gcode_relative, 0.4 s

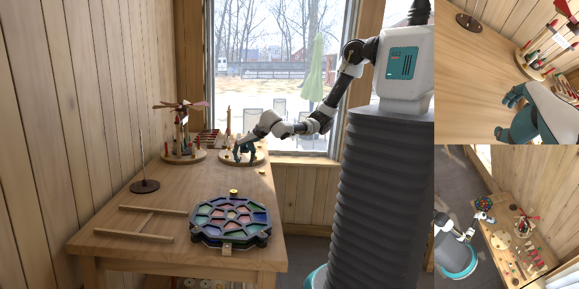R 389 -442 74, 0 0 -100, 41 -91 1, 44, tips 15 18 125, 23 76 126, 6 76 125, -10 40 66, -21 39 59. Base. Camera 1182 373 489, -59 -75 -29, -79 62 0

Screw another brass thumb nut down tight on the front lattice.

G91 G1 X-46.7 Y-35.4 Z-0.8 A0.1 B0.1 C-16.2 S44.0
